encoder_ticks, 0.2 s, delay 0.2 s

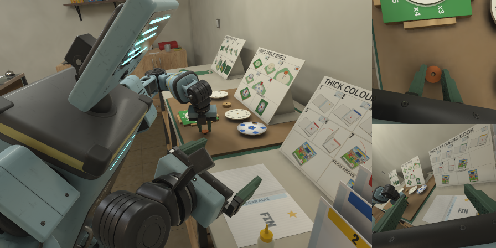R joints 68 37 -1 142 -101 69 29, 433 -140 261, 52 84 -14, 78 -54 -33, 110. L joints -39 92 73 138 -104 108 136, 336 449 38, 1 39 -92, 100 -2 0, 28. Torso joints 345. Base. Camera 442 -524 520, -17 89 -42, 99 15 -9
2823,2471,2035,3662,901,2838,2373,110,1608,3091,2874,3624,870,3280,3600,28,345,0,0,2048

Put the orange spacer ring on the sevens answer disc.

2824,2471,2035,3662,901,2839,2374,110,1685,3009,2923,3621,886,3332,3394,18,345,0,0,2048
